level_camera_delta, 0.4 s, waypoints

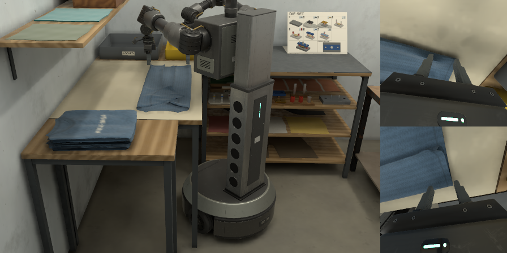R -11 750 2401, 0 100 0, 3 0 100, 50. L -255 751 2383, 0 100 0, -3 0 100, 50. Base. Camera 803, 0 45 89, 100 0 0

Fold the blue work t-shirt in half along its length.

R505500495500500500500 L500500500500500500500 B506500500
